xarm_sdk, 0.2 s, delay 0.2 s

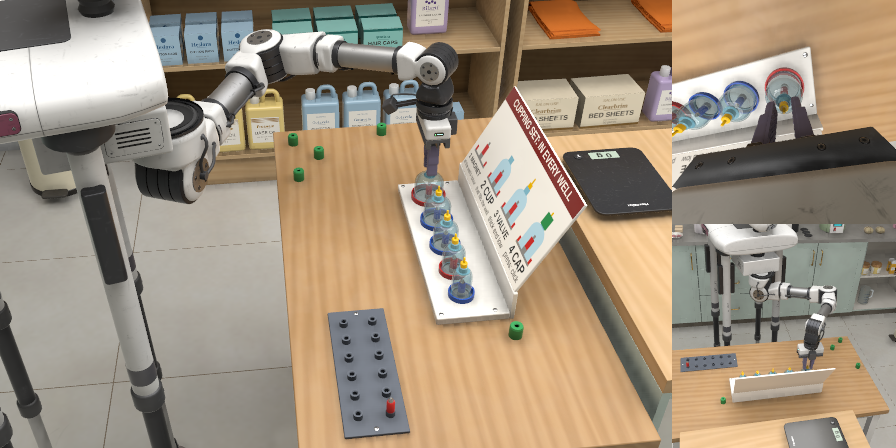R 748 33 96, 0 0 -100, 22 98 0, 21. Base. Camera 163 -1193 991, 24 76 -61, 95 -31 -2
arm.set_servo_cartesian([747.9, 32.6, 95.5, -179.9, 0.3, 167.3])
arm.set_gripper_position(163)
base.move(0.0, 0.0, 0.0)

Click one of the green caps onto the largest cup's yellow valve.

arm.set_servo_cartesian([748.0, 44.0, 140.2, -179.9, 0.3, 168.3])
arm.set_gripper_position(287)
